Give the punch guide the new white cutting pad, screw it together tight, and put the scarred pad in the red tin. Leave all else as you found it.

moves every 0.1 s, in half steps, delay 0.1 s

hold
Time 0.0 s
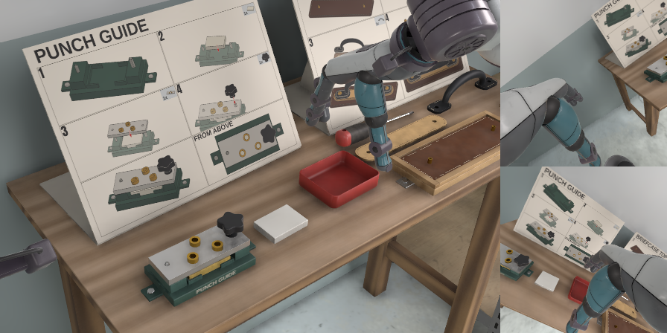C536 R537630448500600499442500582119t521486652i530630654m506630655e655594478 L429632351500600500558500418119t521513652i530370654m506370654e490625237

hold
Li501500500m501500500
Li503500500m502500500
Li503500500m503500500
Li503499500
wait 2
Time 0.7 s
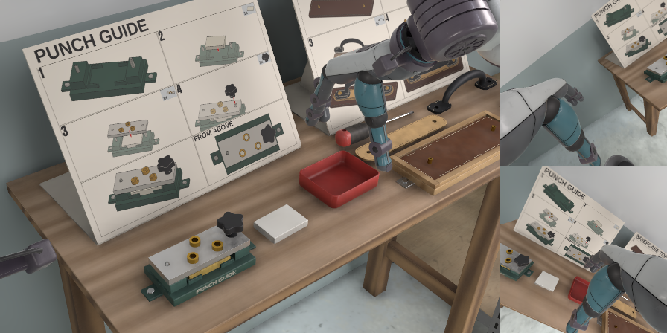C536 R537630448500600499442500582119t521486652i530630654m506630655e655594478 L429632351500600500558500418119t521514652i533370654m509370654e490625237

hold
R502500504 L504500503500502500500i500501500
R507494519 L520502524500510500500t500497501i500504501m500504500
R511488537500498500500 L538504548500522500500t500493501i500507501m500507500
R516484552 L556504569500532500500t500490501i500509501m500510500
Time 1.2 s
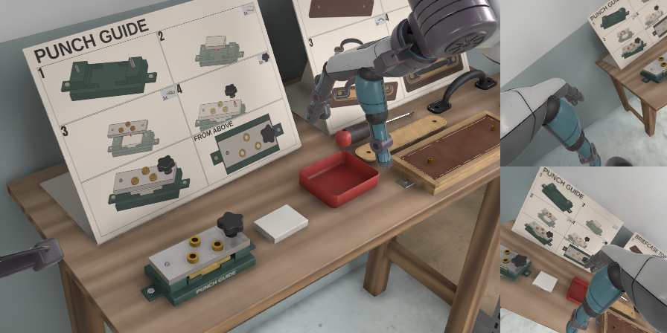C536 R538629450500600500442500581119t521486652i530630654m506630655e656594478 L431632354500600500553500415119t521512652i534373654m509372654e489625237

R518484558500496500500 L565504578500536500500t500489500i500510500m500511500
R516486548 L570506582500538500500t500490500i500510500m500511500
R511490532 L570506584502540499500t500490500i500510500m500511500e457488545
R506494517 L570506584501540497500t500489500i500510500m500511500e457494553
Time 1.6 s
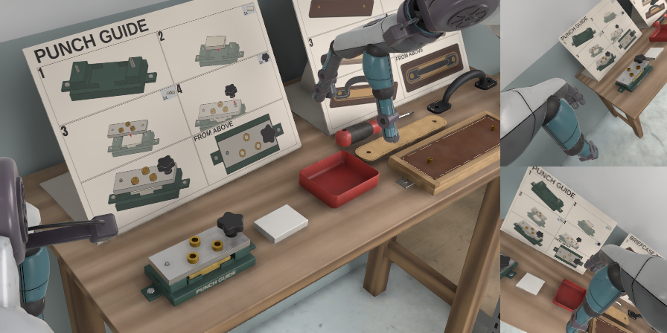C536 R541626460500600500440500580119t521486652i530630654m506630655e665590478 L445634370499600499530499404093t522499653i534386655m509386654e481620243

L569506585501540497500t500494500i500511500m500510500e459500563
L569506587502540499500t500490500i500503500m500504500e463508572
L571506586504540498500t500499500e471518580
L571506586503538496500t500497500i500501500m500502500e475526589
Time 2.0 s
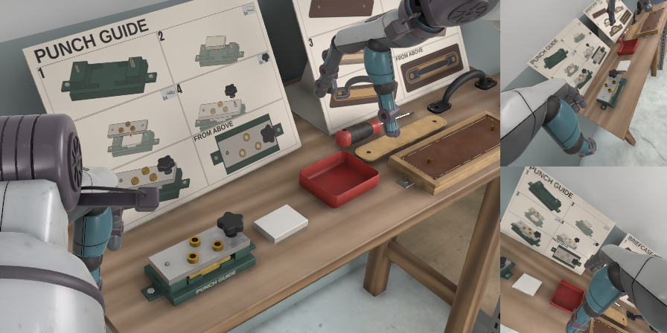C536 R542626462500600500440500580119t521486652i530630654m506630655e666589478 L459635388499600499501499400072t522488653i534395655m509396654e472620256

L571504586501538497500t500494500i500505500m500504500e482530599
L571504586502540499500t501481498i499511499m500510498e488532605
L571504586502540499500t500499500i500501500m500501500e494532609
L570506584502540499500e499530611
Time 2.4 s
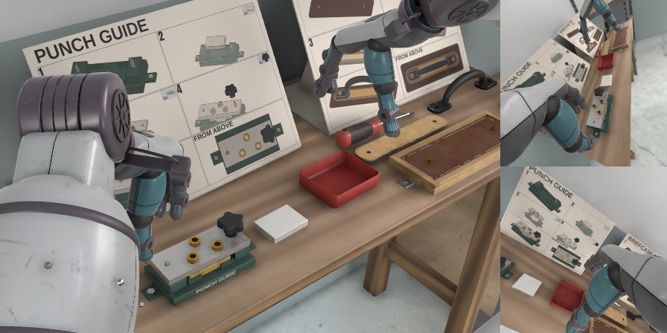C536 R542626462500600500440500580119t521486652i530630654m506630655e666589478 L474636406499600499473499404055t522477653i533402654m509402653e467625276

L569504585502540499500t499510501
L570506582501538497500
L565504578500534500500
L551502562502528499500
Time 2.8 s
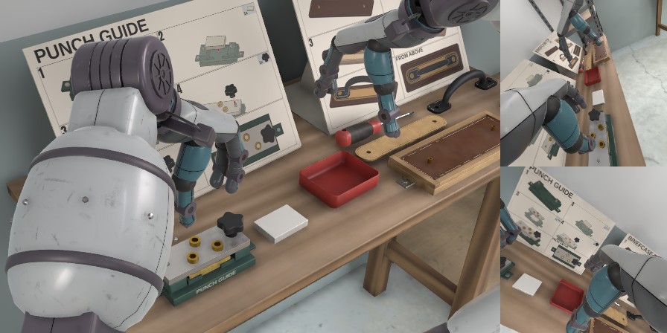C536 R542626462500600500440500580119t521486652i530630654m506630655e666589478 L489638423500600500447500415067t521486653i534398655m509398654e467630300

L537502540502520499500
L518502520502510499500
hold
hold
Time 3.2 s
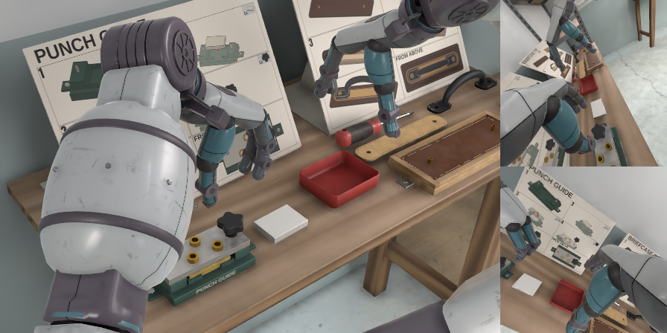C536 R542626462500600500440500580119t521486652i530630654m506630655e666589478 L495638431500600500437500423068t521486653i534398655m509398654e469631313

hold
hold
Le481478491
Le461452483
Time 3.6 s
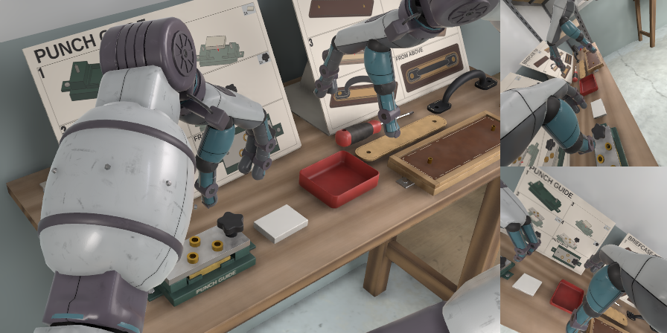C536 R542626462500600500440500580119t521486652i530630654m506630655e666589478 L495638431500600500437500422068t521486653i534398655m509398654e469632313

Le453438480
Le455438479
Le458438482
L500500500e462436485
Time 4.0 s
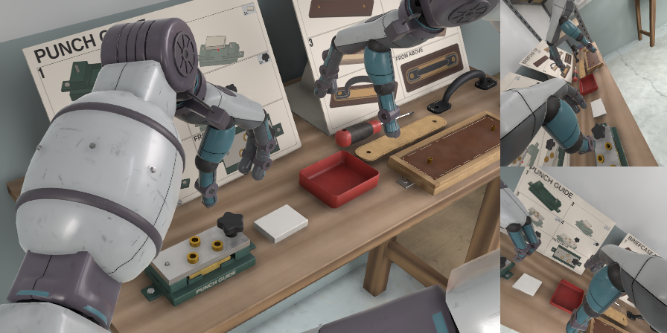C536 R542626462500600500440500580119t521486652i530630654m506630655e666589478 L495638431499600500437500422068t521486653i534398655m509398654e460621309

Le465436486
Le468438488
Le470440488
Le472440493
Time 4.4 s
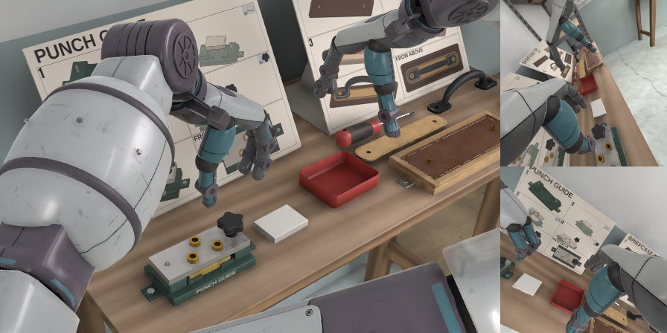C536 R542626462500600500440500580119t521486652i530630654m506630655e666589478 L495638431500600500437500422068t521486653i534398655m509398654e453607307

Le475440494
Le479442497
Le481444498
Le482446500
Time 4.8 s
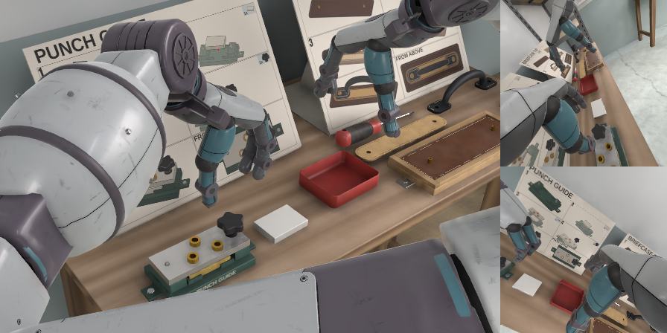C536 R542625462500600500440500580119t521486652i530630654m506630655e666589478 L495638431500600500437500422068t521486653i534398655m509398654e447595306

L499500498e485448501
Le486446502
Le486442504
hold
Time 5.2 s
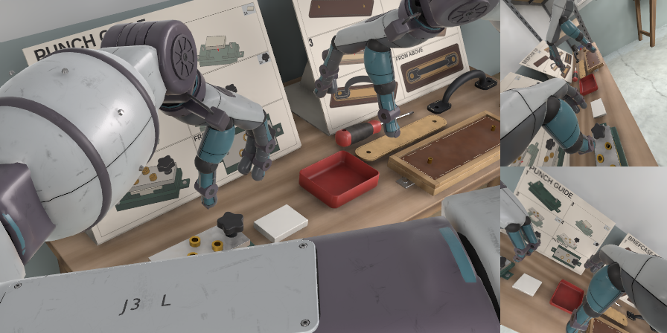C536 R542626462500600500440500580119t521486652i530630654m506630655e666589478 L495638431500600500437500422068t521486653i534398655m509398654e444583305

hold
Le499492503
hold
hold
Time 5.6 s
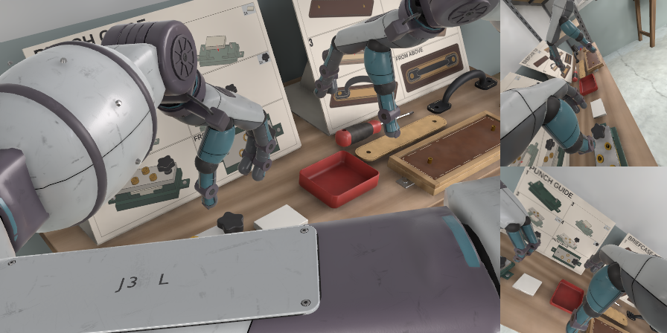C536 R542625462500600500440500580119t521486652i530630654m506630655e666589478 L495638431500600500437500422068t521486653i534398655m509398654e443578306

hold
L502520490498512501500t500495500i500503500m500503500
L504542480498524501500t500493500i500505500m500505500
L505556482500530500500
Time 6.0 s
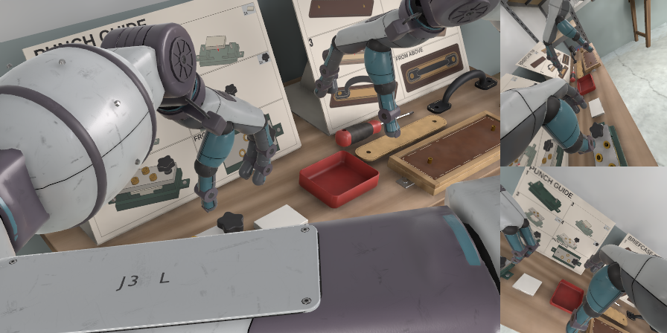C536 R542625462500600500440500580119t521486652i530630654m506630655e666589478 L495641430500600500433500426064t521484653i534399655m509400654e443578306

L502556490499530498500t500496500i500505500m500505500
L500546496499520498500t500496500i500505500m500505500
L502534499500508500500i500505500m500505500
R500500500 L500516500t500496500i500506500m500505500
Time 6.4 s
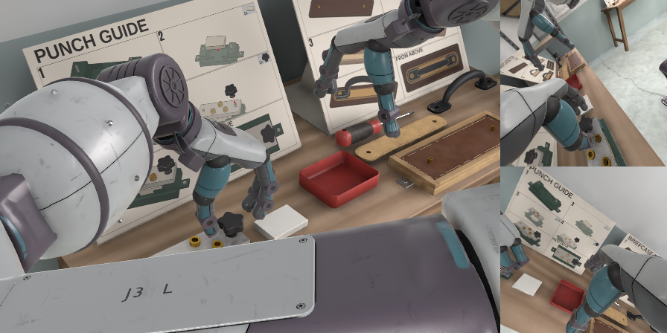C536 R542626462500600500440500580119t521486652i530630654m506630655e666589478 L496651428500600500421500439052t522478653i534406655m509406654e444584308

Lt500496500i500506500m500505500
Lt500496500i500506500m500505500
Lt500496500i500506500m500505500
Lt500495500i500506500m500505500
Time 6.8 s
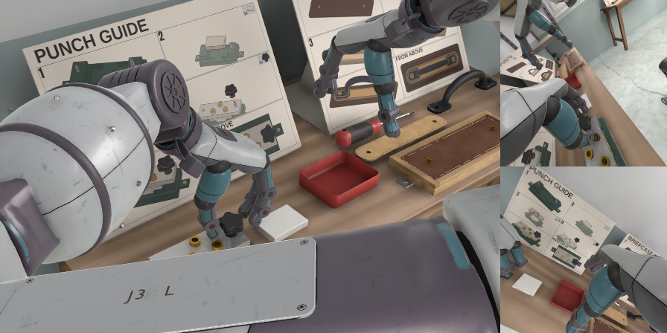C536 R542625462500600500440500580119t521486652i530630654m506630655e666589478 L496653428500600500421500439041t522474654i534413655m509412654e444585308

Lt500495500i500506500m500505500
Lt500495500i500506500m500505500
Lt499500500i500506500m500505500
Li500506500m501500500
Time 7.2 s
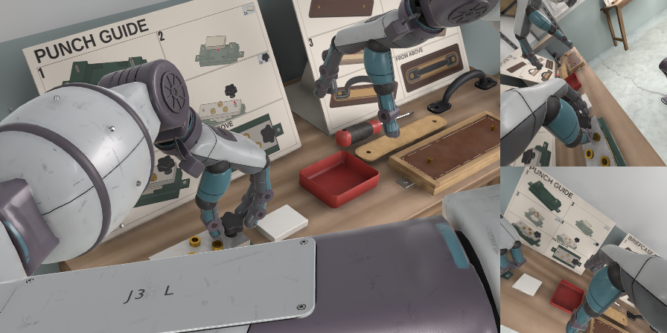C536 R542626462500600500440500580119t521486652i530630654m506630655e666589478 L496652428500600500421500439030t522470654i534420655m509418655e444585308

Lt500497499i500502499m500501499
Lt501485497i499505498m500505498
L500500500500496500500t502477495i499508497m499510497
L500500500500472500500t502477494i498510497m500510497
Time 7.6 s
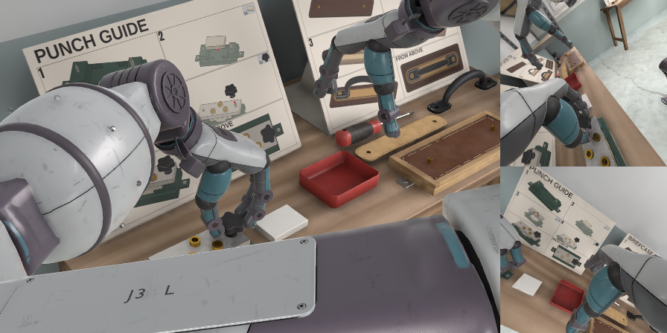C536 R542626462500600500440500580119t521486652i530630654m506630655e666589478 L496653428500600500421500439028t522469653i534422655m509419654e444585308

L500500500500444500500
L502500499500428500500t502474492i498512496m500512495e503506459
L502500499500426500500t503471491i498514495m499514494e513542456
L502500499500428500500t504470490e521566464
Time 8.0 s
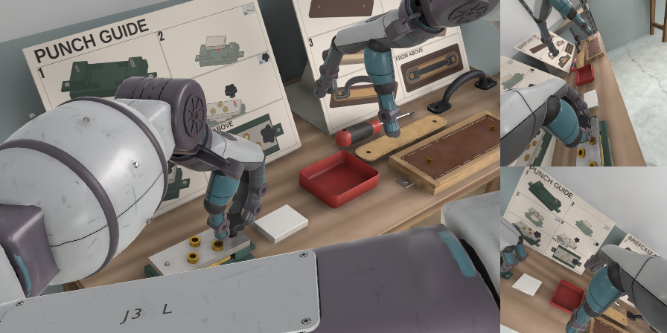C536 R542625462500600500440500580119t521486652i530630654m506630655e666589478 L496653428500600499451499413026t521467653i534423654m509419654e444585302

L500500500503450501500t504470491
L500500500503478501500e508524489
hold
Lt504474492i498513496m500513495
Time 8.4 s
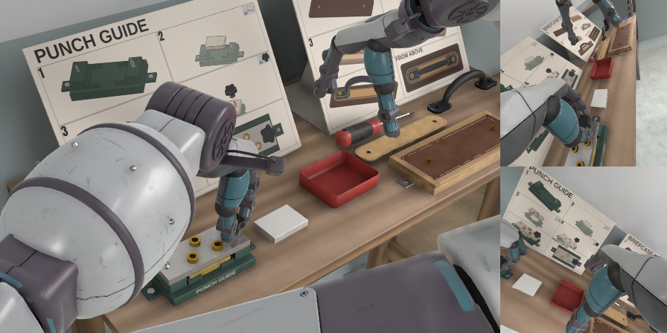C536 R542625462500600500440500580119t521486652i530630654m506630655e666589478 L496653428501600500478500402026t521467653i534423654m509419654e447594297

Lt504476493i498512497m500512496
L502500504t501490498i499505499m500505499
L503500512t499500500i499500500m499500500
L506500517i500499500m499499500
L507500519t500499500i500498500m500498500
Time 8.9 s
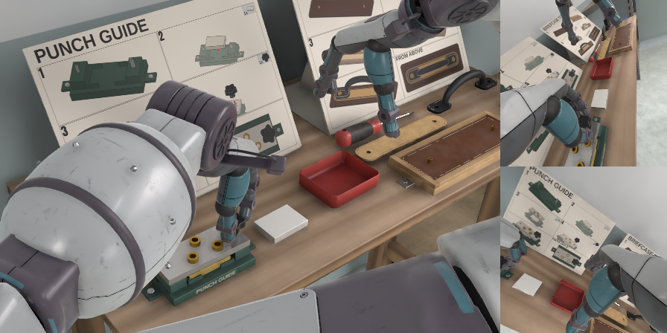C536 R542625462500600500440500580119t521486652i530630654m506630655e666589478 L496653428501600500478500402028t521470654i534423655m509420654e447595298

L513502518t501496499i500497500m500498500
L521502517t501495499i500497500m500497500
L529502520t502494499i500492500m500494500
L532502525t502494498i500489500m500491500
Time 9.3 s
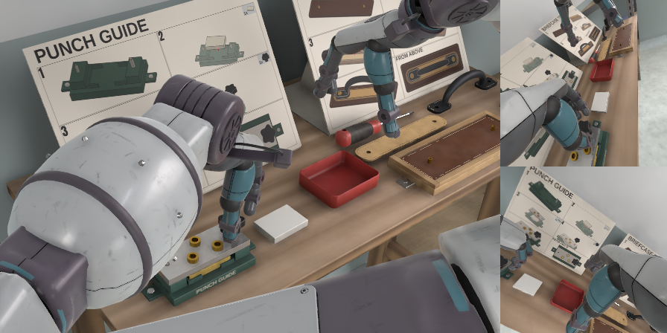C536 R542625462500600500440500580119t521486652i530630654m506630655e666589478 L498652431500600499479499402041t519481654i534420655m508417654e448596301

L522502534t501494498i500489500m501491500
L508502540t500494498
L488500536t499495499i500496500
L476500529t497496499
